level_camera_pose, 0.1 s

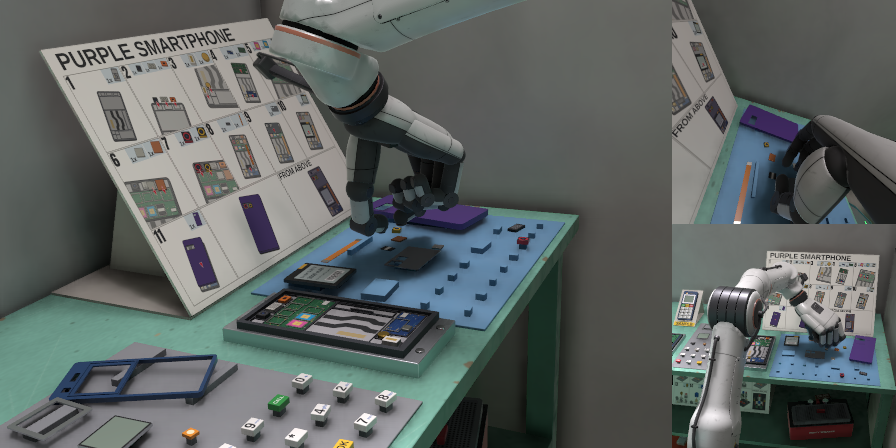R 53 308 939, -6 99 12, 77 -3 64, 5, tips 24 48 154, 25 86 157, 9 62 106, -14 57 94, -30 55 85. Base. Camera 1098, -2 30 95, 100 5 0
R513577485494599512577497564005t500500500i500500500m500500500r500500500l500500500 B500500500

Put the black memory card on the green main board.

R513577485493599513577497564005t500500501
